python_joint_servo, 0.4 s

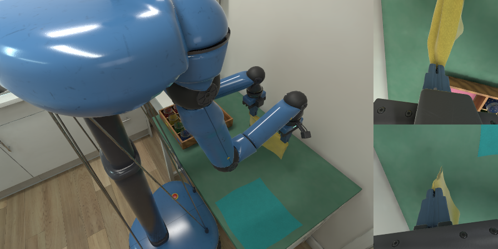R joints -1 11 103 0 -107 -89, 522 -205 196, 14 0 -99, -99 0 -14, 2. L joints -28 20 91 -4 -103 -63, 522 -7 197, 14 -1 -99, -99 0 -14, 2. Torso joints 774. Base. Camera -97 -540 920, 30 63 -71, 87 -49 -7
right.servo_j([-0.025, 0.195, 1.801, -0.002, -1.860, -1.545])
right.gripper.move(0.002)
left.servo_j([-0.495, 0.341, 1.595, -0.065, -1.806, -1.096])
left.gripper.move(0.002)
torso.move(0.774)
base.move(0.000, 0.000, 0.000)

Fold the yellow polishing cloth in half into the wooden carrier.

right.servo_j([-0.164, 0.189, 1.815, -0.024, -1.869, -1.412])
right.gripper.move(0.003)
left.servo_j([-0.394, 0.262, 1.714, -0.056, -1.843, -1.197])
left.gripper.move(0.005)
